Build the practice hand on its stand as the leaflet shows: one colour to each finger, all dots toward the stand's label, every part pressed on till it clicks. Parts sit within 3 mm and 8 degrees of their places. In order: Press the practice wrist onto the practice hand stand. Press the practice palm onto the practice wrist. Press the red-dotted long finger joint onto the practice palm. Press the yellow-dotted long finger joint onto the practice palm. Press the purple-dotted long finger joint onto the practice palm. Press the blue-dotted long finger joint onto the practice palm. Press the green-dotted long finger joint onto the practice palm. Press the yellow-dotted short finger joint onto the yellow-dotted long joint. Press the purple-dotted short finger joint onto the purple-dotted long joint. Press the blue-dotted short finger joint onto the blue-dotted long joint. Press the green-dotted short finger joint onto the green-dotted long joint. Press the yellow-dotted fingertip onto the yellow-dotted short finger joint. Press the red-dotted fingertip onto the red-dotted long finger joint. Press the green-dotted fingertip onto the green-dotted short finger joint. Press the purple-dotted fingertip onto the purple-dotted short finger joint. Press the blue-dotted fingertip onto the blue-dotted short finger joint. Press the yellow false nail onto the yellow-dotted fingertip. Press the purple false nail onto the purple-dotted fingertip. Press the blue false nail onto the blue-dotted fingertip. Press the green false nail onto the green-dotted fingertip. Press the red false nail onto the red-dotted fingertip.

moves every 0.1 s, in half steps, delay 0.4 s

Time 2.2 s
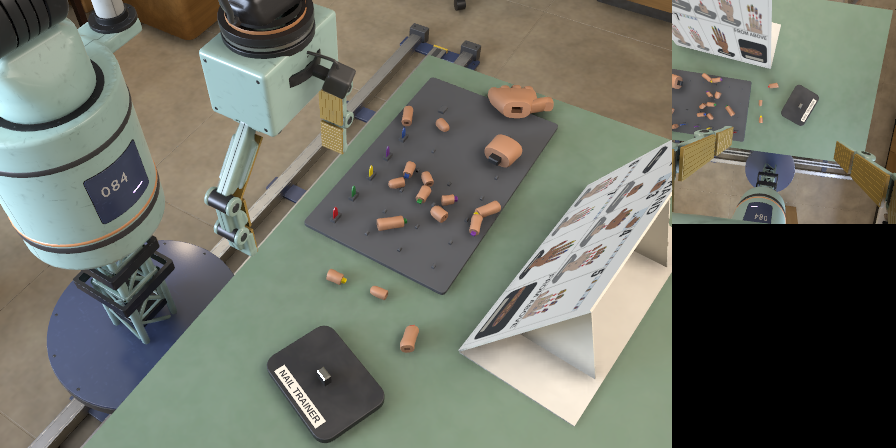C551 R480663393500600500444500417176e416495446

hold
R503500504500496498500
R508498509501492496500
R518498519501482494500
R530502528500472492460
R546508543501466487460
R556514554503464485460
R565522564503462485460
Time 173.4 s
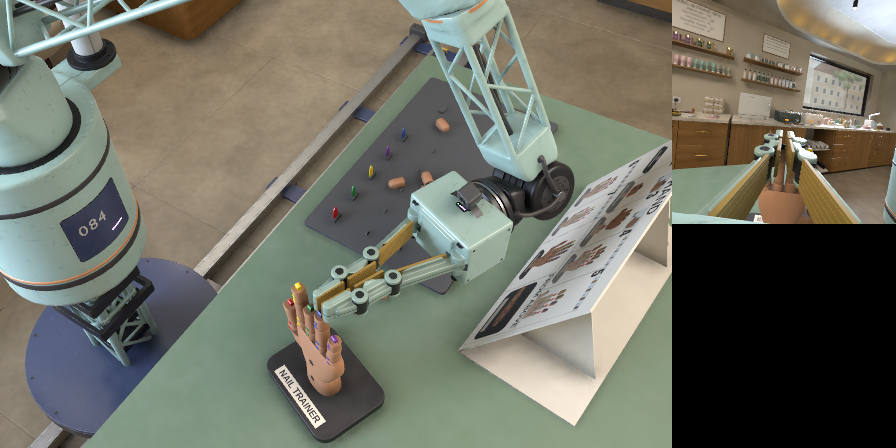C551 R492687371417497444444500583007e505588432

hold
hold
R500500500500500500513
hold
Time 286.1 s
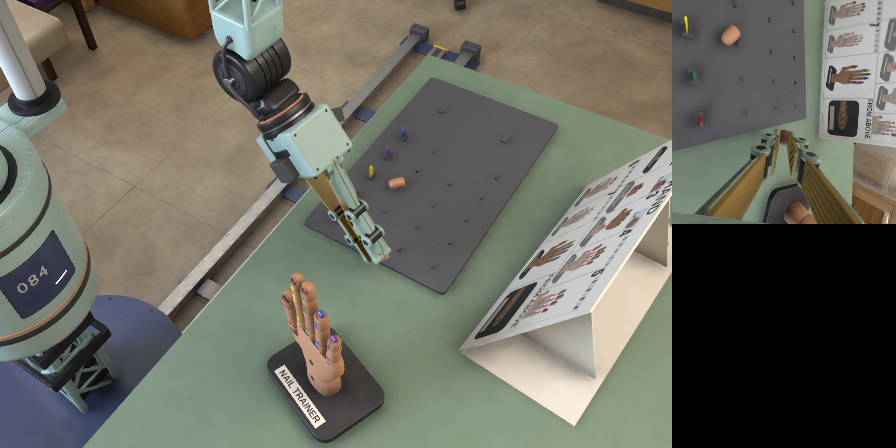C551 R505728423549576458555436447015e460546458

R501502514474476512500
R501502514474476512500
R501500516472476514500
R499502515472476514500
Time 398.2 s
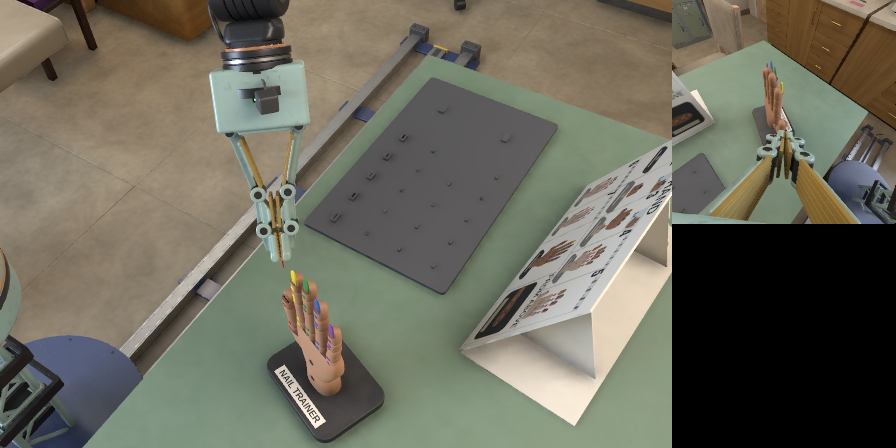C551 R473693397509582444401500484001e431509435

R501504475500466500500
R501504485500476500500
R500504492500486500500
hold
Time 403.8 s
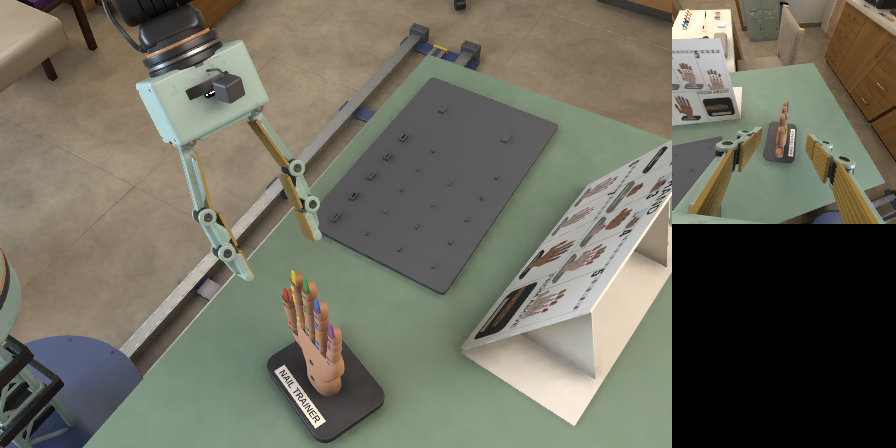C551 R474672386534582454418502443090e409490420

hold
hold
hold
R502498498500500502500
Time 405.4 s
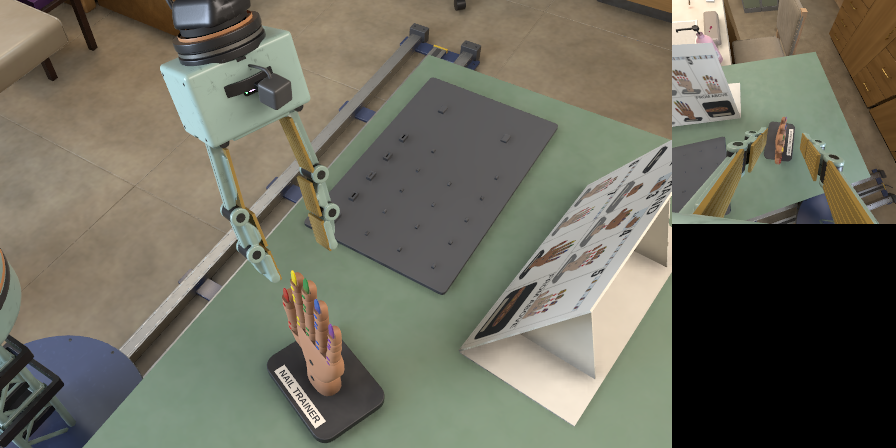C551 R483667375520593469417499444051e404487405

hold
R500500500500500500500
hold
hold
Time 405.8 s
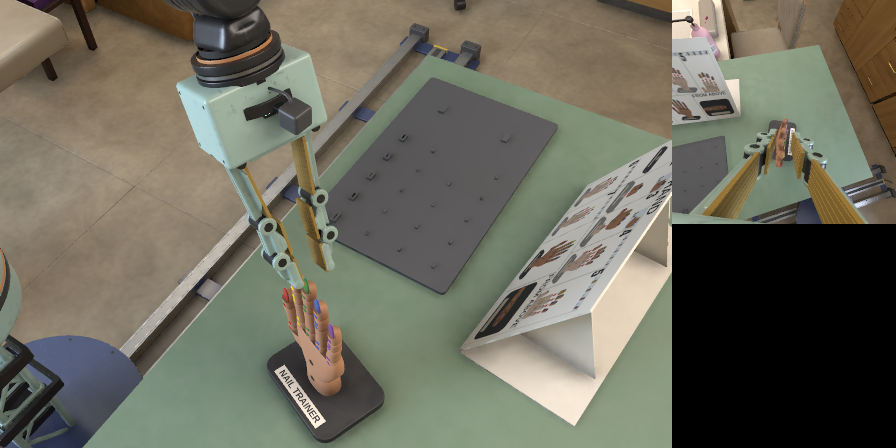C551 R484669373519594471418500443029e406489403

R500518502
R501536504502502500500
R501546504
R500542500
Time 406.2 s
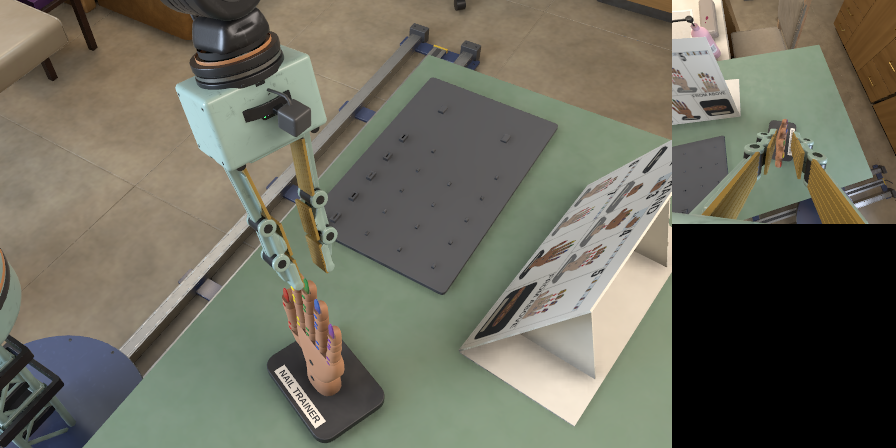C551 R484669373519594471418500443029e406489403

R498530500
R500520500
R498508500
R500504500
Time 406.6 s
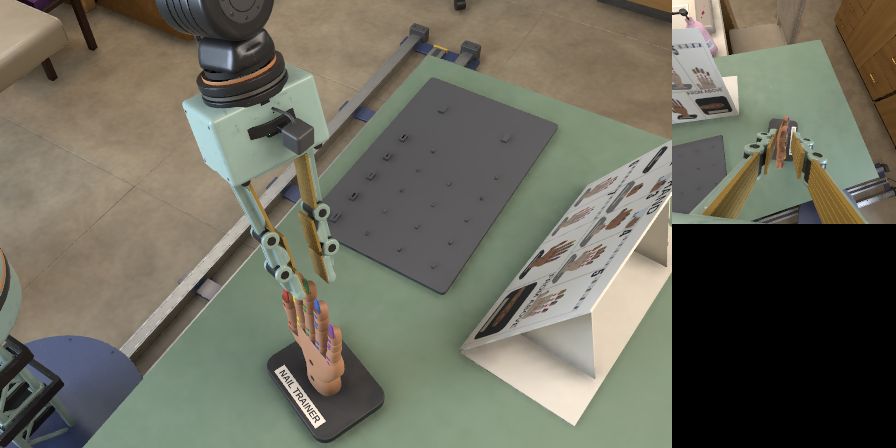C551 R484677374519594472417500444029e413493402

R500504500
hold
hold
hold
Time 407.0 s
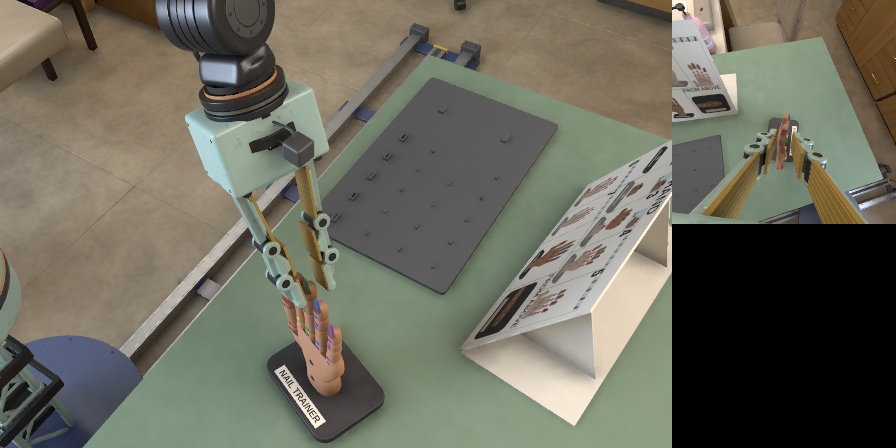C551 R484679374519594472417500444029e415494402

R500500500500500500483
hold
hold
hold
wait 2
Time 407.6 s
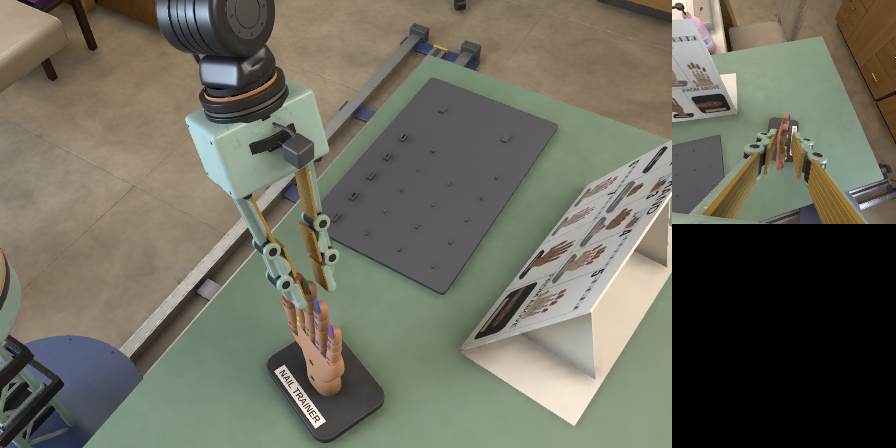C551 R484680374519594472417500444029e415495402

R500500500500500500494
R500502498
hold
R498504498
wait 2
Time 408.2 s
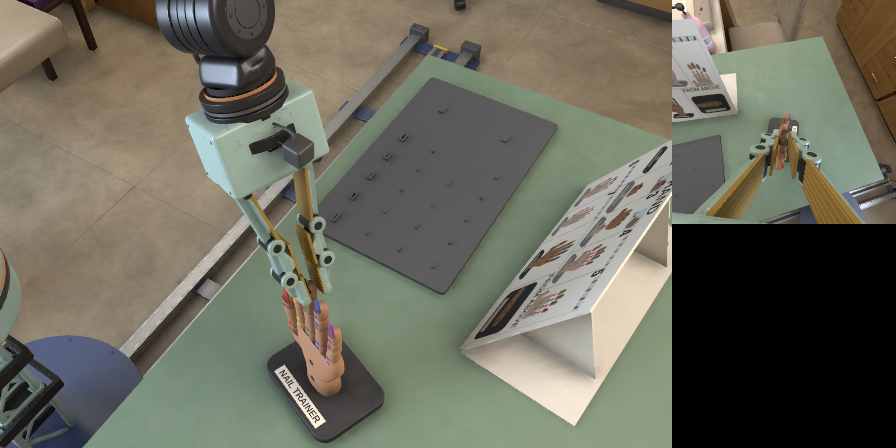C551 R484680374519594472417500444017e415495402

hold
hold
R500500500
hold
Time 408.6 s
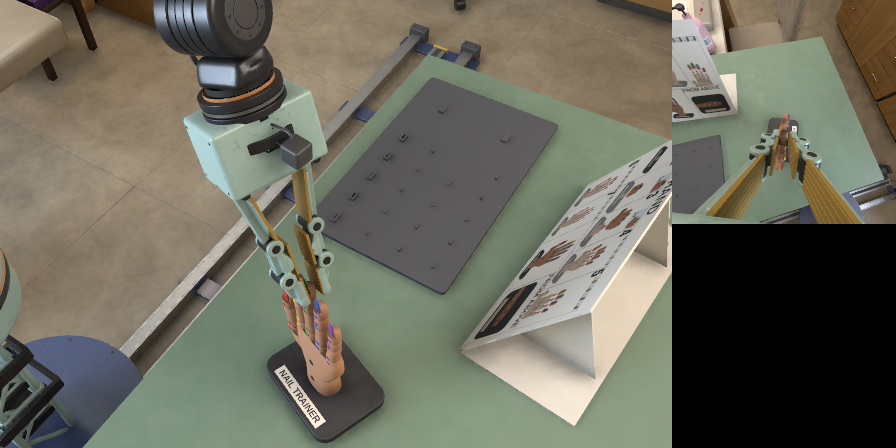C551 R484680374519594472417500444017e415494402

hold
hold
R500500500500500500513
hold
hold
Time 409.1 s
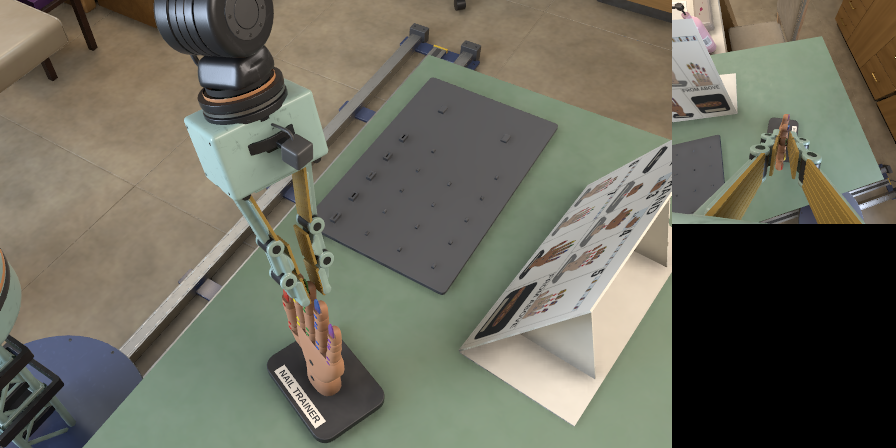C551 R484680374519594472417500444017e415495402

hold
hold
hold
R498496500
R498490502
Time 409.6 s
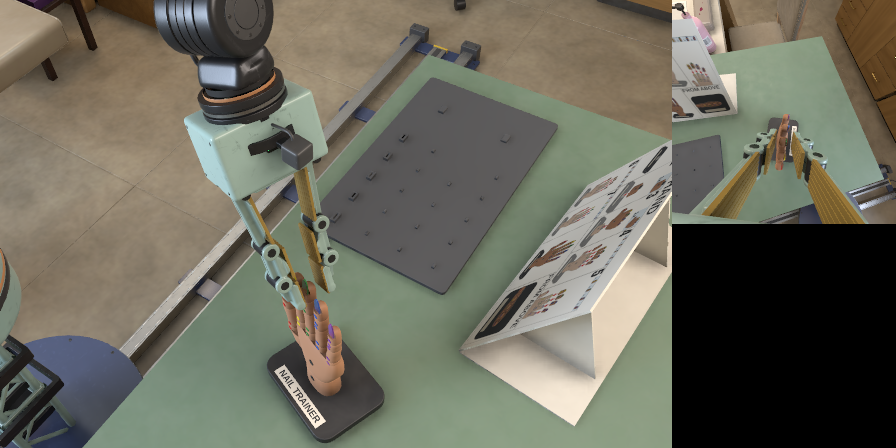C551 R484680374519594472417500444030e415495402

R497476505
R497462505500500500540
R495452505500500500540
R495446507500500500540
R495436507500500500540
R495426505500500500540
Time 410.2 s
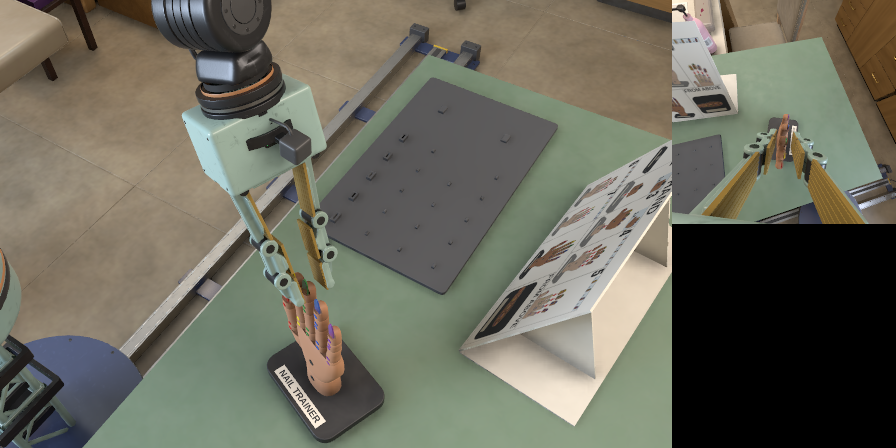C551 R483676374519594472417500444030e411492403

R497424505500500502536
R499430504
R500452502
R498476500
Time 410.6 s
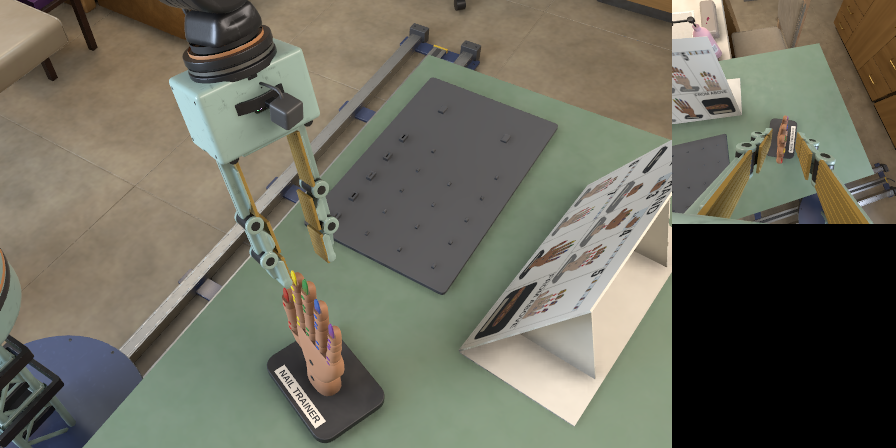C551 R482664376520594472417501444061e399485405

R500494500
hold
hold
R502500500
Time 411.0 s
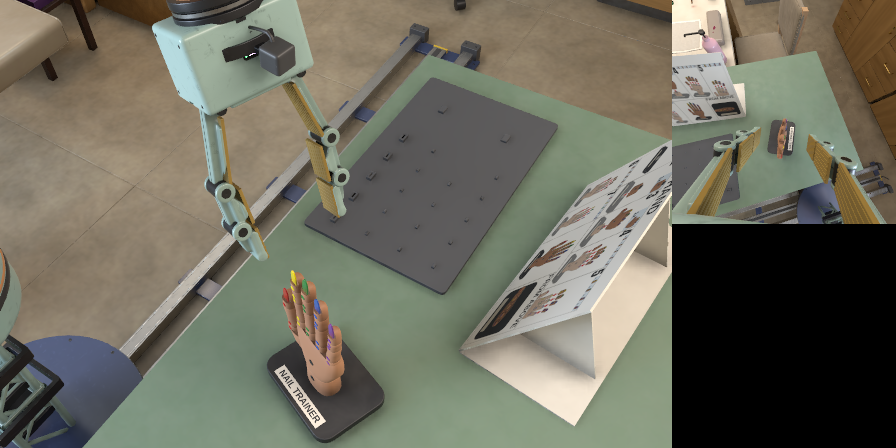C551 R482651376520594472417500444090e391480405

hold
hold
hold
hold
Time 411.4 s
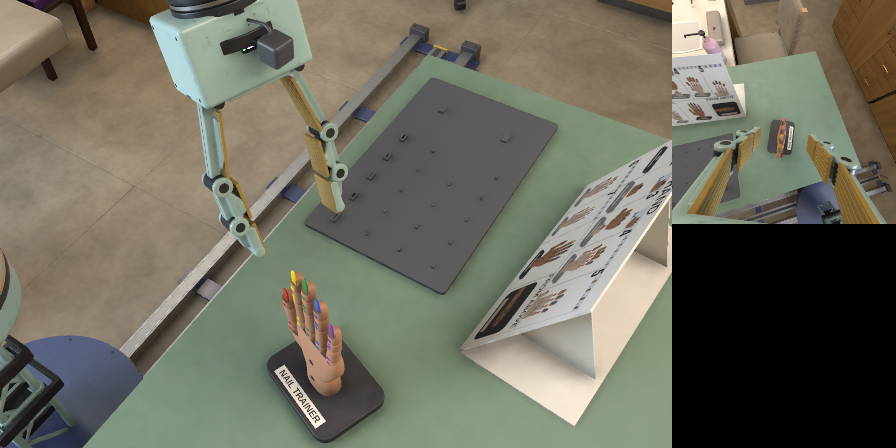C551 R482651376519594472417500444090e391480405

hold
hold
hold
hold
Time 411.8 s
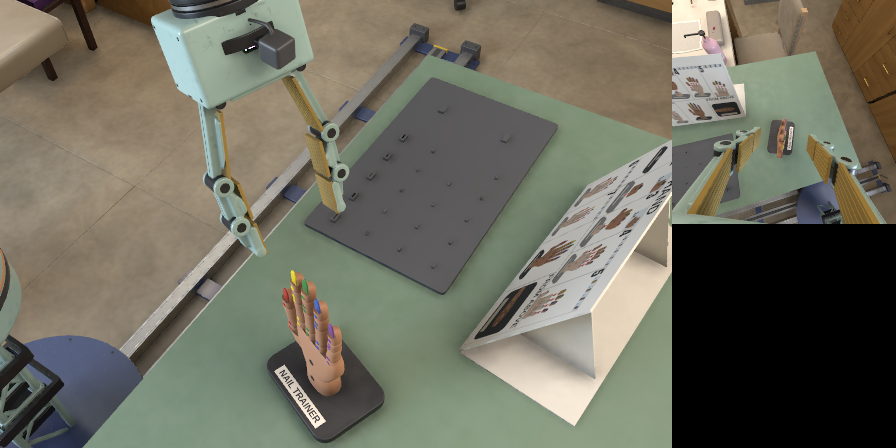C551 R482651376519594472417500444090e391480405

hold
hold
hold
hold
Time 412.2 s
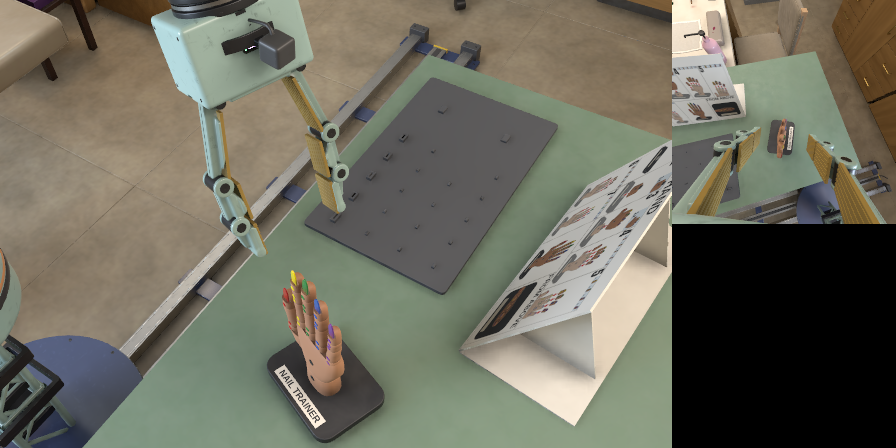C551 R482651376519594472417500444090e391480405

done
